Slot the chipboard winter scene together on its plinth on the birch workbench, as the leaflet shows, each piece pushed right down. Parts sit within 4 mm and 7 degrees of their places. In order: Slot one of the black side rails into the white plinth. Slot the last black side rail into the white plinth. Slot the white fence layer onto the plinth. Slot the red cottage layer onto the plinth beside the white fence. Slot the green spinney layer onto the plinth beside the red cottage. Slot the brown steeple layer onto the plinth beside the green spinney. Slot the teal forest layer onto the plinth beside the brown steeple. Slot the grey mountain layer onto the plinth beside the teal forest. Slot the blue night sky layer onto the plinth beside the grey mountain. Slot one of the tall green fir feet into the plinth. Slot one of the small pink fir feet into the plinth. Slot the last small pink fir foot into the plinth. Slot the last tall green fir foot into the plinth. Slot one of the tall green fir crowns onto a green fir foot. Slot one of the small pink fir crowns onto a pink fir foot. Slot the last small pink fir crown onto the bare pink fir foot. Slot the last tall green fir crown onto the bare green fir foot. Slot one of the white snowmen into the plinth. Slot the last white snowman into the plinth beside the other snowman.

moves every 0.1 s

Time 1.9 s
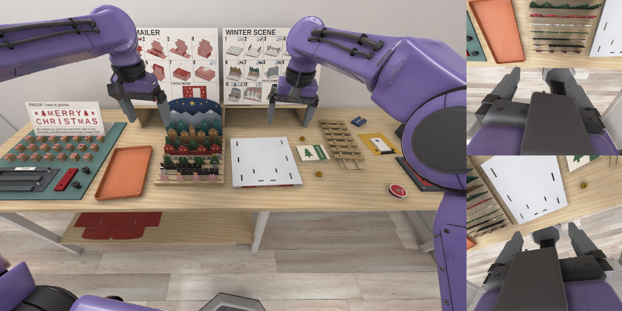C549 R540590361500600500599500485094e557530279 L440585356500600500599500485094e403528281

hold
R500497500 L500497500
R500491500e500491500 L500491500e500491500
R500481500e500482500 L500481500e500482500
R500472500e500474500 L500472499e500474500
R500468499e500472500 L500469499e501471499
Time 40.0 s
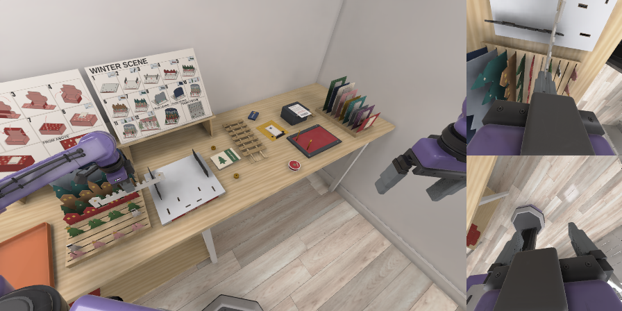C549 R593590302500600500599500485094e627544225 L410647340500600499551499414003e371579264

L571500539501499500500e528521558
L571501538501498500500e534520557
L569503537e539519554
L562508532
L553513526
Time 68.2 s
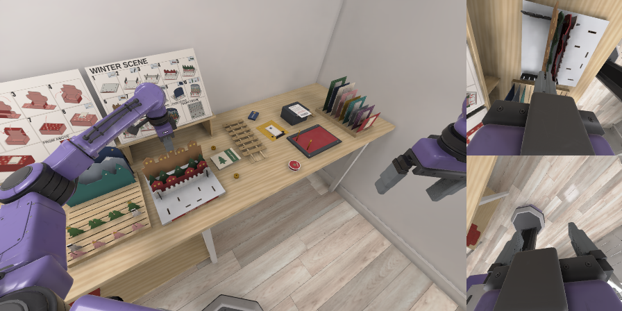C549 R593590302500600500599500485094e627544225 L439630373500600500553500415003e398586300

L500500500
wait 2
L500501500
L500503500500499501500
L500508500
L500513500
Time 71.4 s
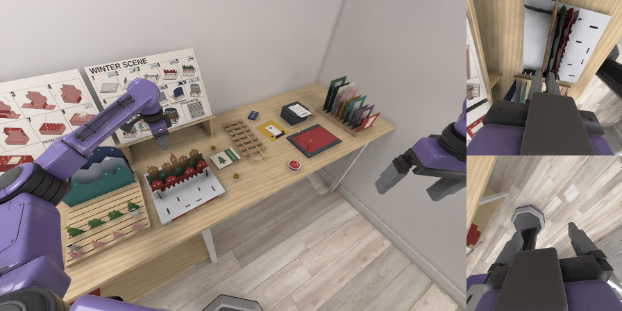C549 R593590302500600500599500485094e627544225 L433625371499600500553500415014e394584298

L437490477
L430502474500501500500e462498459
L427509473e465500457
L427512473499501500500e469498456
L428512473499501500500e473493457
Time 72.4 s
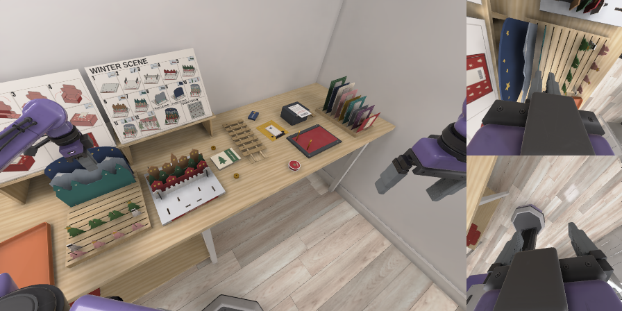C549 R593590302500600500599500485094e627544225 L377630350500600500551500414014e371578264

L444513479
L458514484
L472513489500501501500
L486509495
L494504498
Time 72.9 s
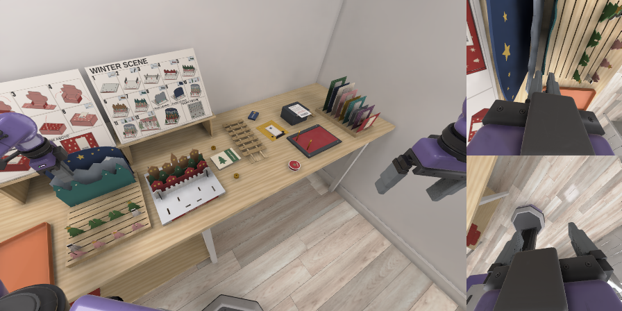C549 R593590302500600500599500485094e627544225 L357635342500600500549500413014e370576259

hold
hold
hold
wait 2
L501509500
L501517500
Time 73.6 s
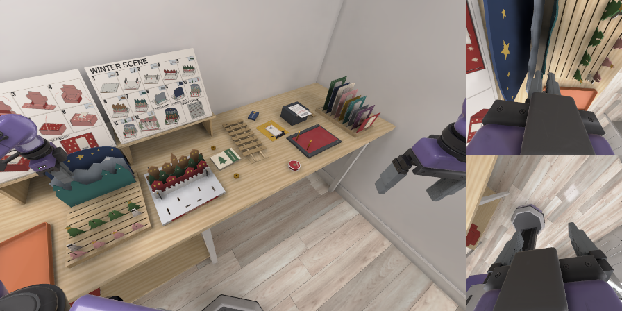C549 R593590302500600500599500485094e627544225 L356637342500600500549500413014e370576259

L501523500499499500500
L500521500
L500514500
hold
hold
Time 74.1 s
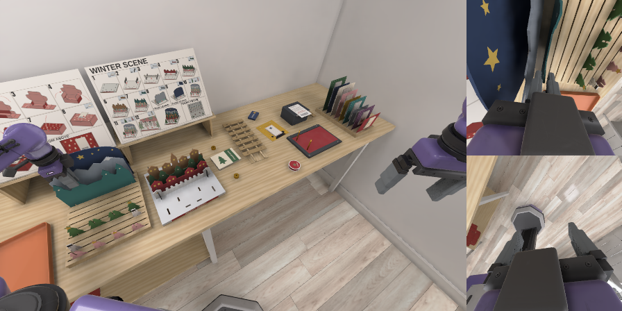C549 R593590302500600500599500485094e627544225 L356644342500600499550499413014e370578260

hold
L500500500500500500487
hold
hold
hold
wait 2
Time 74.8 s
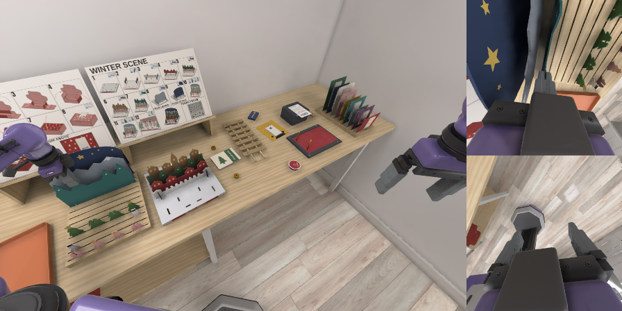C549 R593590302500600500599500485094e627544225 L356644342500600499550500413002e370578260

L500489500
L501477499
L502459499
L506450499
L517449504
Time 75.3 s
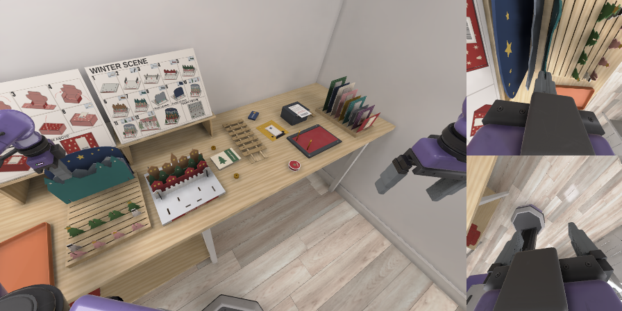C549 R593590302500600500599500485094e627544225 L357633341500600500550500413002e370576259

L532457511
L550471521
L563483529500499500500
Re500500500 L571493533e514513536
L573497534
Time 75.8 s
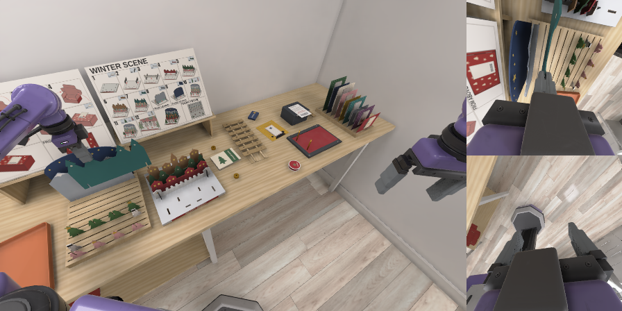C549 R593590302500600500599500485094e627544225 L380620352499600500551500414002e372578267

L574500533500499499500
L573500533
L573501533
L571503531500499500500e533508543
L565508527e532510536
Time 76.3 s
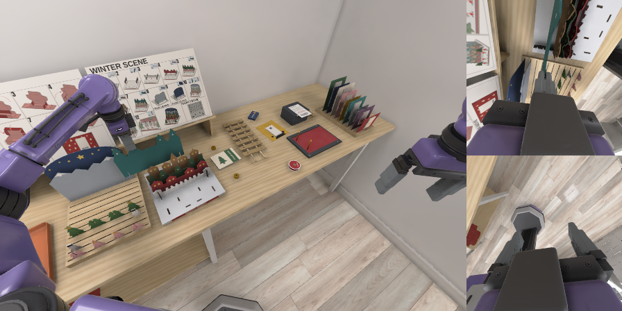C549 R593590302500600500599500485094e627544225 L408621365500600499552499415002e384582287

L555513521501499500500e529511530
L539518513
L524520506
L510515501
hold
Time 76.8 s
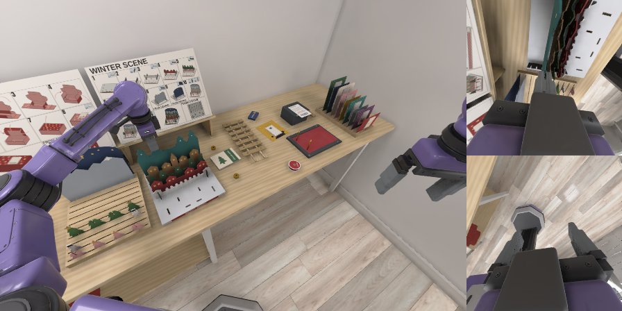C549 R593590302500600500599500485094e627544225 L425628371499600500553500415002e392586295

hold
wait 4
L500500500
L501502500500499500500
L501507500
L501513500
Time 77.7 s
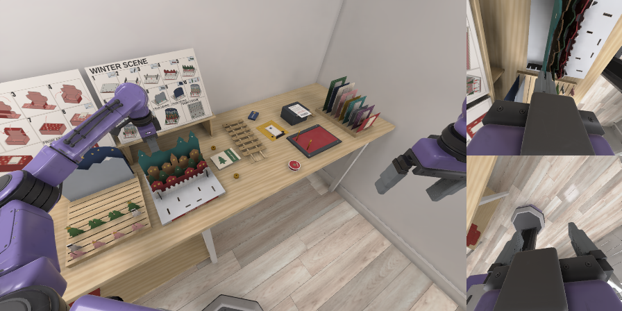C549 R593590302500600500599500485094e627544225 L425630371499600500553500415002e392587295

L500517500
L500518500
L500519500
L500518500
L500517500e500509497
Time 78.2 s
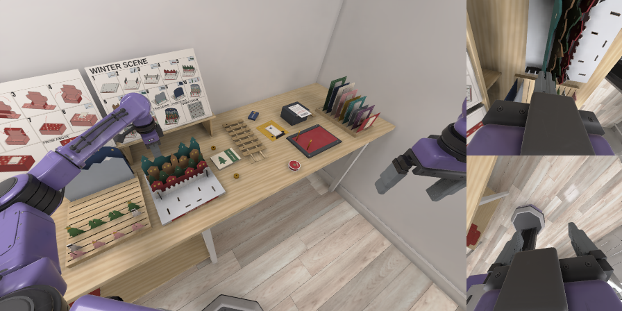C549 R593590302500600500599500485094e627544225 L425638371499600500553500415002e392589294

L500515499
L500510500
hold
L500502500
hold
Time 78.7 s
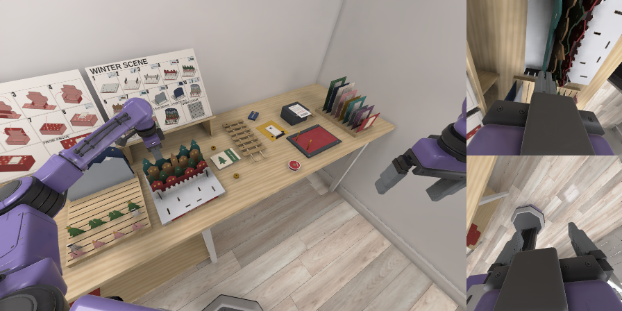C549 R593590302500600500599500485094e627544226 L425641371499600500553500415002e392591294

hold
L500502500500500499511
hold
hold
hold
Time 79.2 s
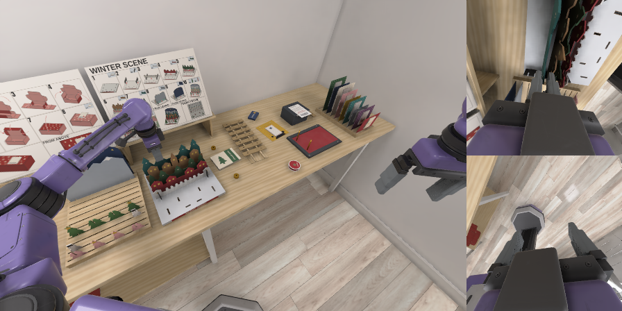C549 R593590302500600500599500485094e627544225 L425641371500600500553500416013e392591294

hold
hold
hold
L499490500
L499479500
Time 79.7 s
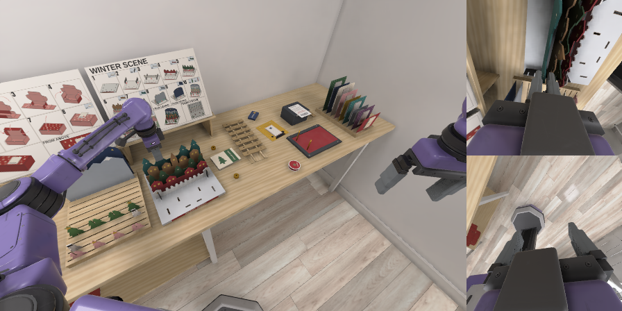C549 R593590302500600500599500485094e627544225 L425640371500600500553500415013e392591294

L497464499
L493455498e498485502
L483453495
L470458492499501500500
L454469488
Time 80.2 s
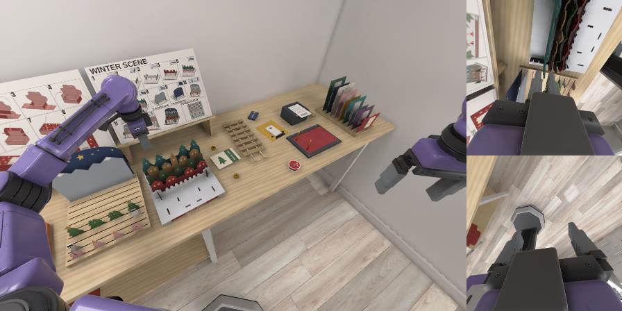C549 R593590302500600500599500485094e627544225 L418622369500600500553500415013e389584293

L442479484
L434489482499501500500e476495471
L430495481e477496470
L429500480499502500500e480498472
L428501480e482495474
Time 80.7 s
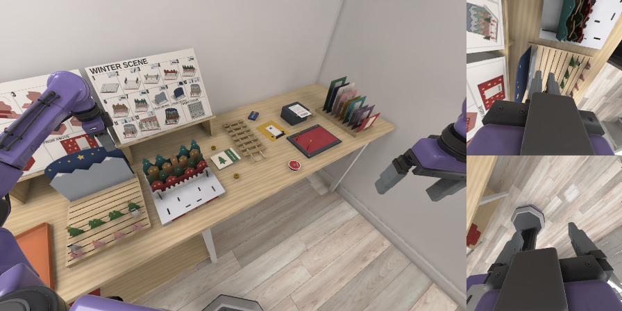C549 R593590302500600500599500485094e627544225 L390618361501600499551499414013e380581281

L429502480499501500500e486497477
L430502481499501500500
L436504482
L445505485499501500500
L459508489
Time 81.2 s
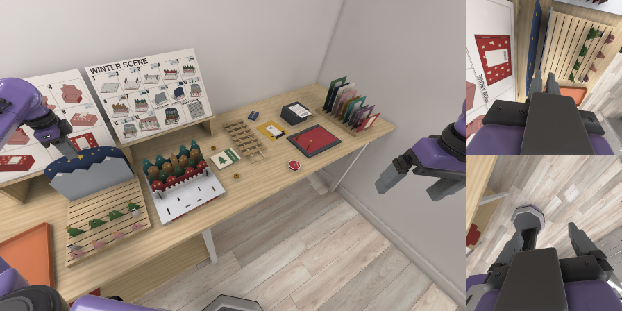C549 R593590302500600500599500485094e627544225 L364619354501600498550497414013e375579273

L472509493500501500500
L485507496
hold
hold
hold
hold
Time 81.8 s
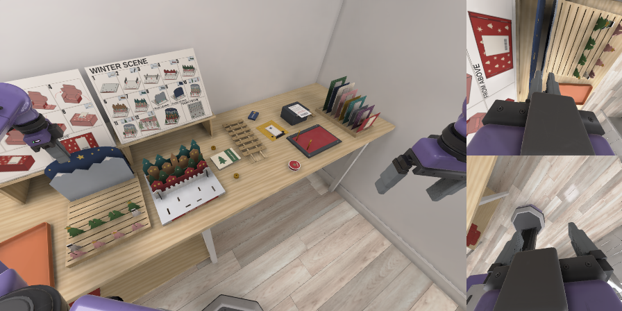C549 R593590302500600500599500485094e627544225 L357621352501600498549497413013e374579272

hold
hold
L501507500
L501515500
L501525499
L501529499
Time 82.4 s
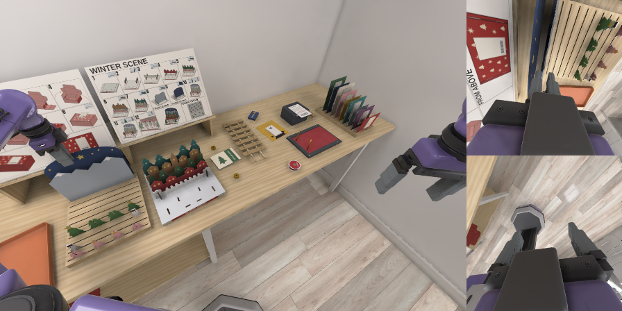C549 R593590302500600500599500485094e627544225 L357627351501600498550497413013e374580271

L500531499
L500531499
L500527499
L500521499
L500513499
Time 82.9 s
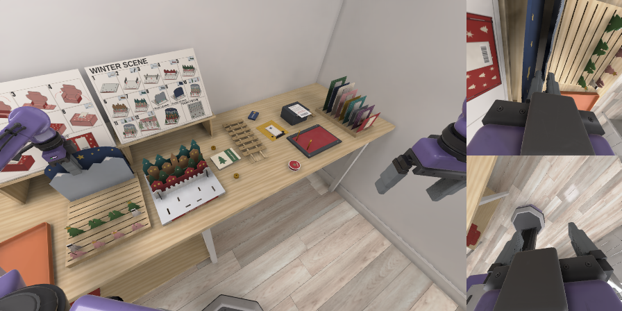C549 R593590302500600500599500485094e627544225 L357639351501600497549497413013e374582270

hold
hold
hold
L500499500500500500487
hold
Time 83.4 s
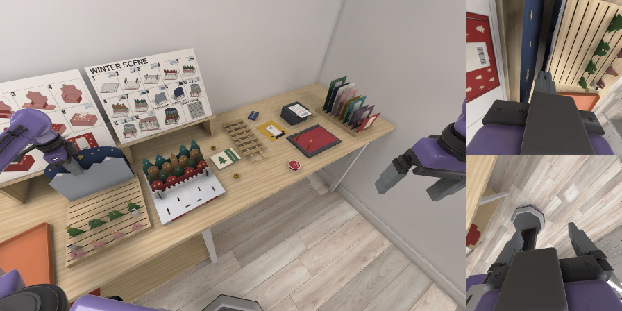C549 R593590302500600500599500485094e627544225 L357640351501600498549497413003e374582270

hold
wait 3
L501489500
L501476500
L502459499
L505450499e501494502
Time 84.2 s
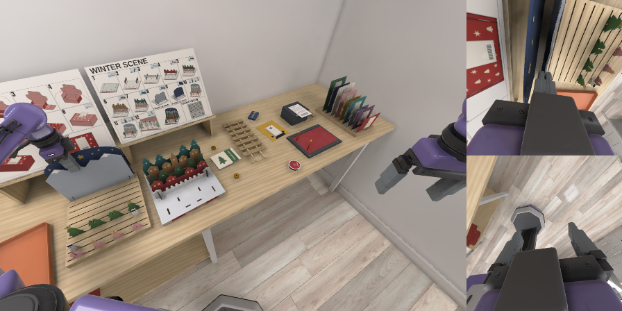C549 R593590302500600500599500485094e627544225 L357633351501600498549497413003e374580270

L518450504500499500500e503497506
L533459511
L551473520
L564484526500499500500
L572492530
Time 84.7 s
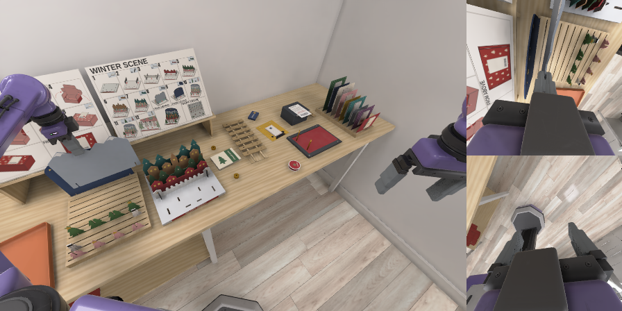C549 R593590302500600500599500485094e627544225 L369618355501600498550498414003e376580276

L575497531501499500500e521505533
L575499531501499500500e525506535
L574500531e530506538
L573501531501499500500e533505536
L571503530501499500500e536502536
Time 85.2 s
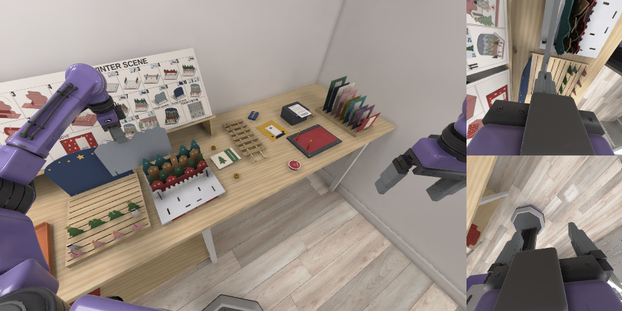C549 R593590302500600500599500485094e627544225 L404616370501600499552498415003e387582291

L565508525e534504530
L555513519501499500500
L539518511
L523520505
L511515501501500500500
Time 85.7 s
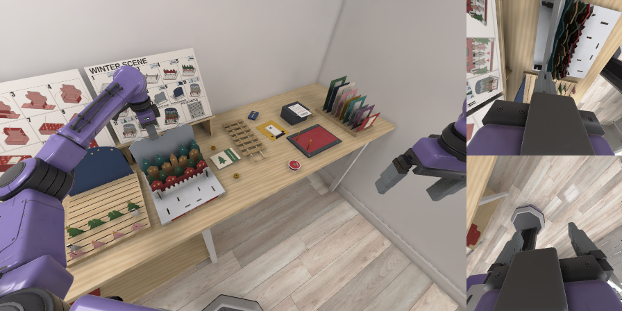C549 R593590302500600500599500485094e627544225 L425622378500600499553499415003e398584301

hold
hold
hold
hold
hold
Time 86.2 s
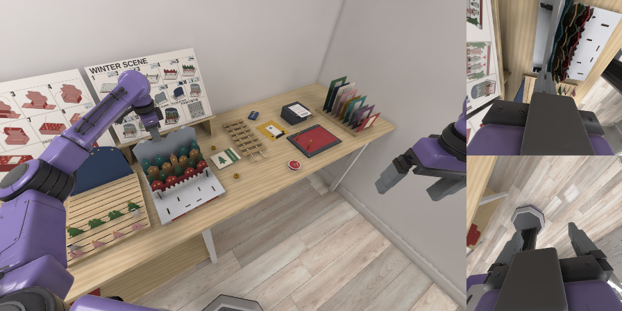C549 R593590302500600500599500485094e627544225 L427624378500600500553500415003e399584301

L499500500
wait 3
L500500500
L500502500
L500507500
L500513500
L500517499
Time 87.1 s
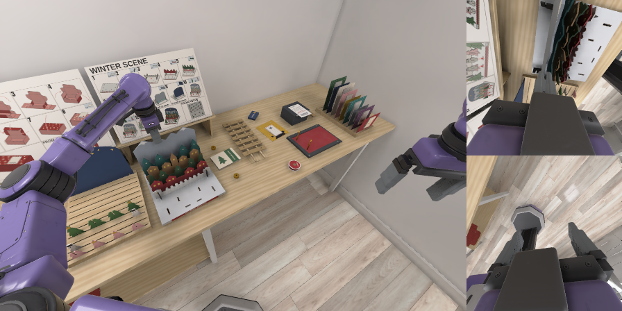C549 R593590302500600500599500485094e627544225 L427627378500600500553500415003e399585301

L500518500e500510498
L500518500
L500518500
L500517499
L500515499
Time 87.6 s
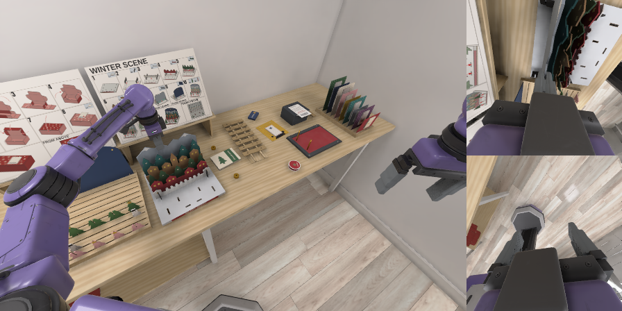C549 R593590302500600500599500485094e627544225 L427634378500600500553500415003e399589300

L500510499
L500505500
hold
hold
hold
L500502500500500500510
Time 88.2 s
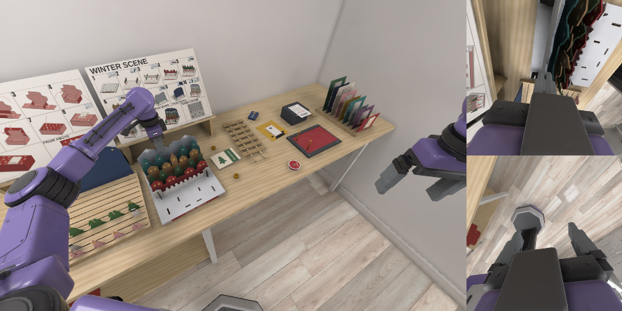C549 R593590302500600500599500485094e627544226 L427636378500600500553500415003e398590300

hold
L500501500
hold
hold
L500488500
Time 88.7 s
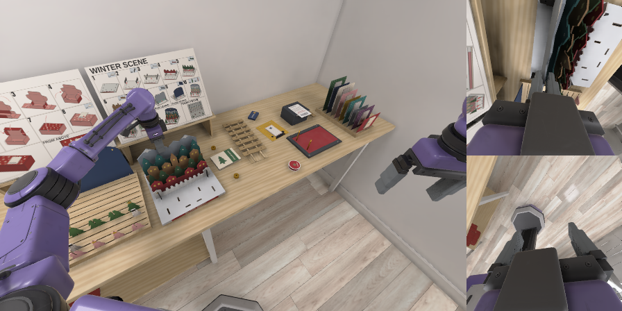C549 R593590302500600500599500485094e627544225 L427637378500600500553500415013e398590299

L499476500
L495460499e498486501
L487453496e496484501
L472454493499501500500
L455463489
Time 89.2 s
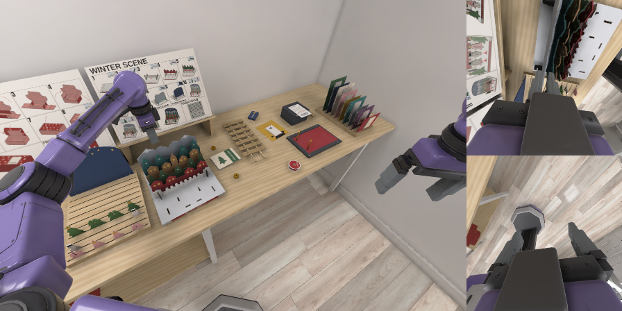C549 R593590302500600500599500485094e627544225 L423622377500600500553500415013e396584299

L439477485499501499500
L428489482499501499500e472494476
L422497481498501499500e474497474
L421500481e477495475
L422501481499501500500e480494477
